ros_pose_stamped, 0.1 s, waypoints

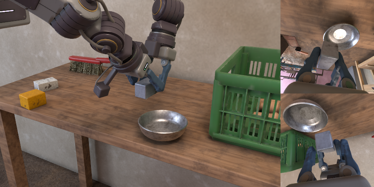R 451 136 134, 7 68 -73, -99 11 0, 58. L 454 163 122, -4 -37 -93, 99 -11 0, 31. Camera 741 -399 353, -46 80 -38, 87 49 -1
right_pose: {position: {x: 0.4508, y: 0.1365, z: 0.1342}, orientation: {x: -0.620, y: 0.694, z: 0.244, w: 0.272}}
right_gripper: {position: 0.0580}
left_pose: {position: {x: 0.4540, y: 0.1632, z: 0.1216}, orientation: {x: 0.730, y: 0.656, z: -0.142, w: 0.127}}
left_gripper: {position: 0.0311}

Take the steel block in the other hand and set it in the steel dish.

right_pose: {position: {x: 0.4512, y: 0.1372, z: 0.1337}, orientation: {x: -0.622, y: 0.692, z: 0.247, w: 0.272}}
left_pose: {position: {x: 0.4546, y: 0.1635, z: 0.1232}, orientation: {x: 0.728, y: 0.658, z: -0.140, w: 0.129}}
left_gripper: {position: 0.0000}
